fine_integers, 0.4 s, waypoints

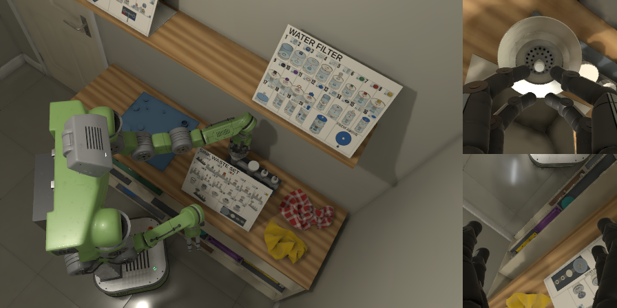R 363 -141 202, 0 0 -100, 0 100 0, 126, tips 18 -74 147, 18 74 147, -18 74 147, -18 -74 147. L 669 252 200, 0 0 -100, 96 -29 0, 21, tips 18 18 146, 18 -19 146, -18 -11 147, -18 14 146. Base. Camera 274 -549 1775, 19 43 -88, 97 -20 12
36292,-14051,20156,2,31367,-9,12610,1842,-7385,14667,1842,7369,14672,-1842,7369,14671,-1842,-7367,14673,66913,25188,19989,25192,18763,12,2135,1841,1848,14625,1842,-1887,14628,-1842,-1149,14653,-1842,1381,14627,0,0,0

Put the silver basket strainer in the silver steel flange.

36295,-14072,20152,3,31421,-11,12610,1842,-7381,14669,1842,7362,14675,-1842,7362,14675,-1842,-7362,14675,66886,25265,20335,25208,18762,42,2225,1841,1989,14616,1842,-2089,14629,-1842,-2049,14660,-1842,2040,14634,22,-25,-1
